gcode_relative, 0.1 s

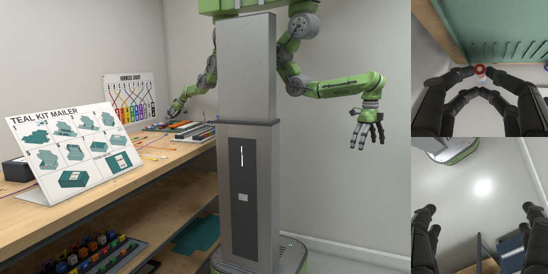R 40 -478 37, 0 0 -100, 89 -46 0, 126, tips 18 -74 147, 18 74 147, -18 74 147, -18 -74 147. L 366 846 57, 6 72 -69, -100 5 -4, 13, tips 18 15 146, 18 -14 146, -18 -5 145, -18 5 145. Base. Camera -1335 -569 370, 82 54 -22, 54 -84 -5

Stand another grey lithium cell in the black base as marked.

T2 G91 G1 X0.3 Y-0.4 Z2.7 A0.0 B0.0 C0.0 S0.0
